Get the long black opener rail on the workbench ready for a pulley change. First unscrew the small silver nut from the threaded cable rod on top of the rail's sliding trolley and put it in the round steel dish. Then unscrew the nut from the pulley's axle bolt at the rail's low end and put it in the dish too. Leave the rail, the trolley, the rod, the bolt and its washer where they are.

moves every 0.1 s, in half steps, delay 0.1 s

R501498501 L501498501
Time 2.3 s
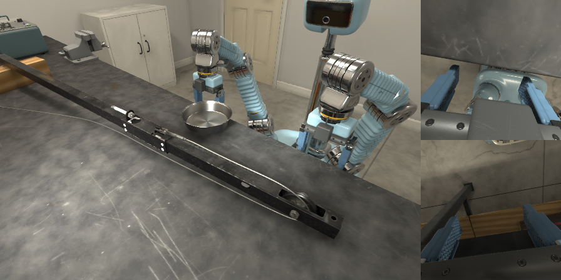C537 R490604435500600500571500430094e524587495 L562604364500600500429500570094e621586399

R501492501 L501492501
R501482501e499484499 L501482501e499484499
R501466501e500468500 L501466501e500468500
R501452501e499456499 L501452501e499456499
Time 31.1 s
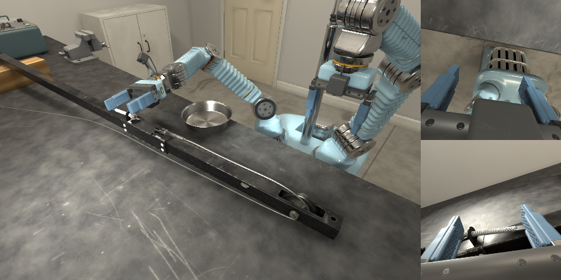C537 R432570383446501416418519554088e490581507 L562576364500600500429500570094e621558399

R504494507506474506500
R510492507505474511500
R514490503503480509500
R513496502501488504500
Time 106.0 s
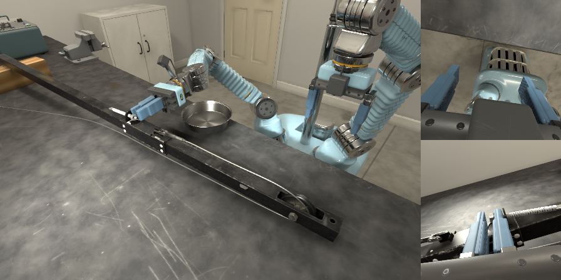C537 R445573376438507422422510562013e489581501 L562576364500600500429500570094e621557399

hold
hold
R503496500500500500487
hold
hold
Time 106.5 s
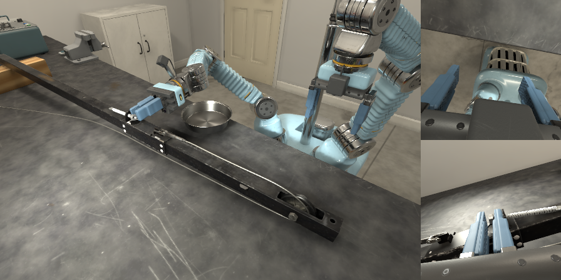C537 R444573376438507422423510562012e489581501 L562576364500600500429500570094e621557399

R501496501
R501494501494500494500
R500492500492500489500e492510497
R500492500503498483500e503498492
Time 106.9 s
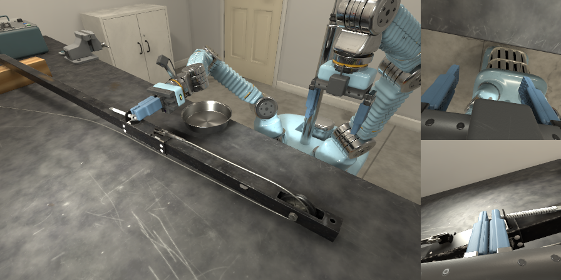C537 R445572376438507422423511562006e489581501 L562576364500600500429500570094e621557399

R500492500517496480500e513486485
R500490500526496475500e514486475
R500490500529496475500
R500490500529494475500
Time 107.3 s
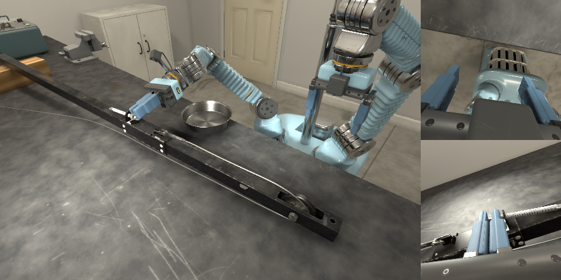C537 R444572376441523422423516562006e491580498 L562576364500600500429500570094e621558399

R500490500527494476500
R500490500527494476500
R500490500526494478500
R500490500526494478500
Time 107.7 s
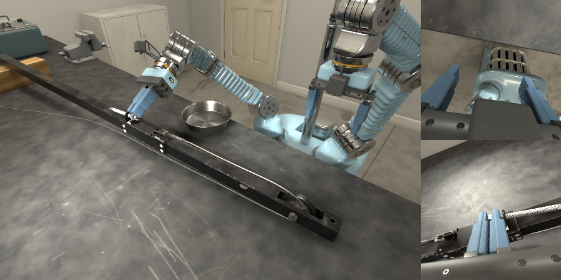C537 R444572376453552429424516562006e492581482 L562576364500600500429500570094e621558399

R500492500526494481500
R503496500520496492500
R506498500513500507500
R501498501500504517500
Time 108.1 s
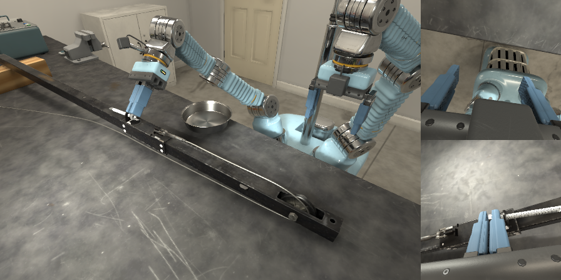C537 R444572375462567436423514562006e498581467 L562576364500600500429500570094e621558399

R501500501487504521500
R503500503480502520500
R506498503476502518500e473500576
R506498500483500511500
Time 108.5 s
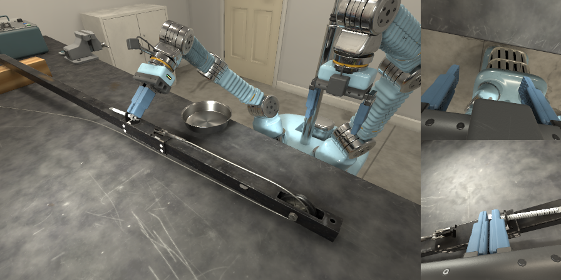C537 R444572375452556433423509563006e493580482 L562576364500600500429500570094e621558399

R503498500491500506500
R503496500
hold
hold
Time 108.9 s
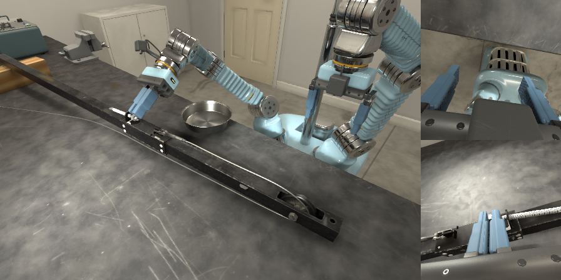C537 R445572375449550430423510563006e492580485 L562576364500600500429500570094e621558399

hold
R506486506
R511476509
R518468513
R527470516
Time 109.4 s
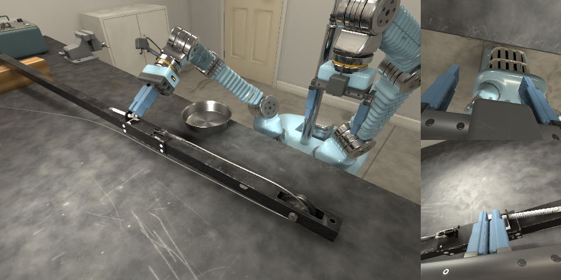C537 R446570376449550430423510563006e493580485 L562576364500600500429500570094e621558399

R535480522501500499500
R543494527506502497500
R553504535511506495500
R567508541514508492500
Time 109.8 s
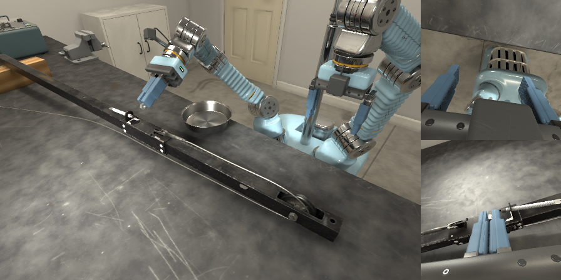C537 R452567380449551431423509563006e495576489 L562576364500600500429500570094e621558399

R574512548519510490500e527474524
R580514551520510489500
R581514549523510489500
R580514548523510489500
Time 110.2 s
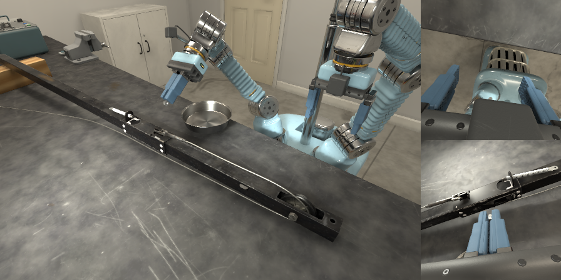C537 R466569388448561440427506569006e501570494 L562576364500600500429500570094e621558399

R573514543520510489500
R563512539516510490500
R548506529513506493500
R534504520510504496500e504498493
